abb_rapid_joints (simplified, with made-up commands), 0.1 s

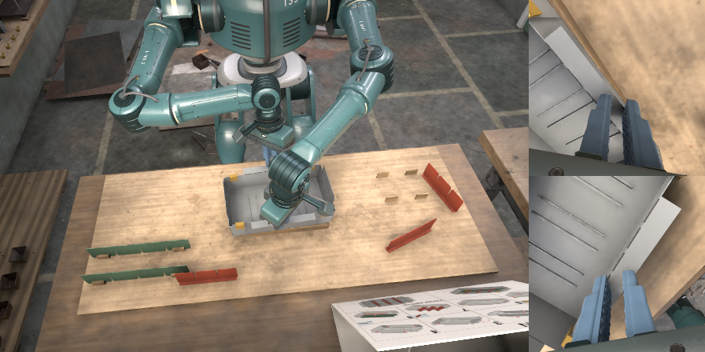R joints 76 20 -81 111 -109 95 -49, 389 -10 106, 15 5 -99, -67 -73 -14, 13. L joints 92 -1 -104 46 -72 84 -88, 554 -5 101, -10 -4 -99, 73 -69 -5, 12. Torso joints 363. Base. Camera 980 -66 833, -60 3 -80, 9 100 -2
T_ROB_R: MoveAbsJ [76.4,20.3,-81.4,111.4,-108.7,95.0,-48.7], v10, fine, tool0;
T_ROB_R: g_MoveTo 12.9;
T_ROB_L: MoveAbsJ [92.4,-1.3,-104.1,46.0,-72.4,84.4,-87.8], v10, fine, tool0;
T_ROB_L: g_MoveTo 12.3;
Set_torso [362.6];
Set_base [0.0,0.0,0.0];

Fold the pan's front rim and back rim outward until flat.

T_ROB_R: MoveAbsJ [75.1,20.0,-84.1,109.8,-111.2,94.7,-49.2], v150, fine, tool0;
T_ROB_R: g_MoveTo 14.0;
T_ROB_L: MoveAbsJ [90.1,-3.1,-105.4,42.8,-72.8,85.5,-89.1], v150, fine, tool0;
T_ROB_L: g_MoveTo 14.0;
Set_torso [360.7];
